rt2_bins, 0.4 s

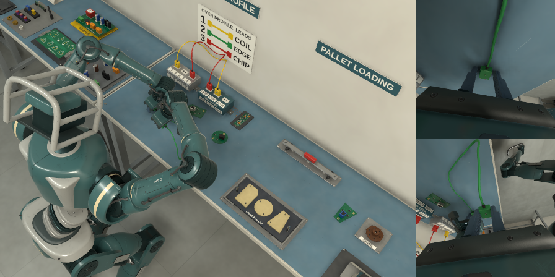R 361 -78 1005, 3 41 -91, -100 6 -1, 23. L 465 103 865, 1 44 -90, -100 2 0, 37. Base. Camera -236 -825 2168, 45 40 -80, 68 -73 2

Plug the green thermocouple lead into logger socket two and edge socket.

0 128 128 128 128 128 128 255 128 128 128 128 128 128 255 128 128 128
